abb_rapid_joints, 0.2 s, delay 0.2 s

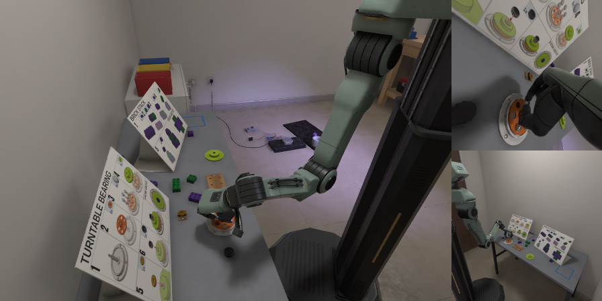R joints -54 12 104 -43 -105 34, 461 289 40, -2 -37 -93, 100 -5 0, 3, tips 22 39 129, 25 68 131, 8 53 78, -13 51 69. Torso joints 582. Base. Camera 268 847 716, 23 -79 -56, -96 -28 0
MoveAbsJ [-54.1,12.2,103.6,-43.4,-104.5,33.7], vmax, fine, tool0;
g_MoveTo 2.6;
Set_thumb [21.9,38.9,128.6];
Set_index [24.8,68.1,130.6];
Set_middle [8.1,53.2,77.9];
Set_ring [-13.3,50.6,69.2];
Set_torso [582.2];
Set_base [0.0,0.0,0.0];

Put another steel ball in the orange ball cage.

MoveAbsJ [-53.8,11.3,101.0,-42.7,-101.8,36.0], vmax, fine, tool0;
g_MoveTo 0.2;
Set_thumb [22.4,42.8,127.2];
Set_index [24.8,65.1,129.6];
Set_middle [8.1,53.2,77.8];
Set_ring [-13.3,50.6,69.1];
